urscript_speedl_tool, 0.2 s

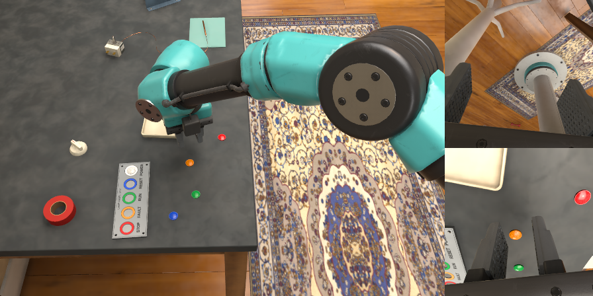R -84 712 574, -1 100 1, 95 1 32, 30. L -360 523 187, 0 100 0, 79 0 61, 94. Camera 764, -1 80 60, 100 2 0

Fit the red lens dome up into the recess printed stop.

speedl(in_tool([0.025, 0.229, 0.034, 0.00, 0.00, 0.00]), a=5) # right
rq_move(174) # right
speedl(in_tool([0.000, 0.000, 0.000, 0.00, 0.00, 0.00]), a=5) # left
rq_move(0) # left
